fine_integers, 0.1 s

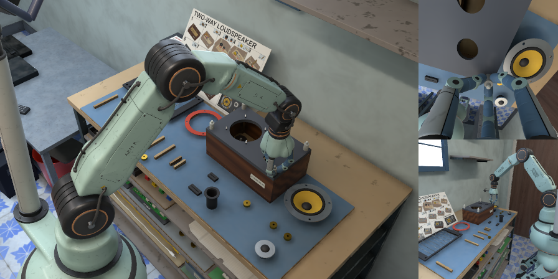R 504 -140 151, 2 -1 -100, -18 -98 0, 9, tips 0 -12 145, 11 6 145, -11 7 145. Base. Camera -233 -644 1115, 49 52 -70, 73 -68 0
50433,-14050,15057,31247,-2822,360,860,0,-1158,14483,1057,609,14525,-1111,697,14472,0,0,0

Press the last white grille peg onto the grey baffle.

50426,-14063,13635,31266,-2820,208,1172,0,771,13342,-1519,-906,12580,1390,-815,12642,2,4,0
